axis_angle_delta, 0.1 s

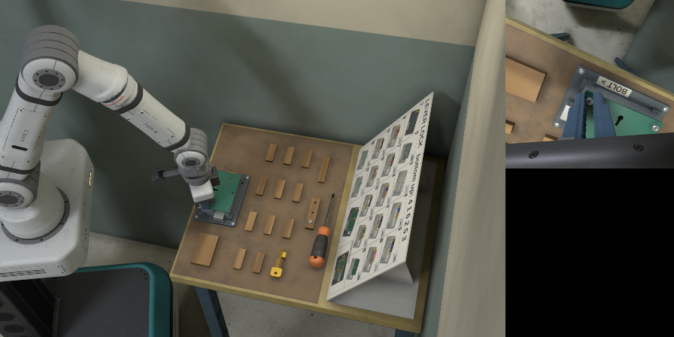R 460 4 50, 0 1 -100, -21 98 1, 8. Base. Camera 645 -918 1544, -4 56 -83, 100 -6 -8

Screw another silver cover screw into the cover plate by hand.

position: -0.1 0.0 0.1; rotation: -0.80 0.15 0.58 0.9; gripper: 2.3
base: 0.0 0.0 0.0
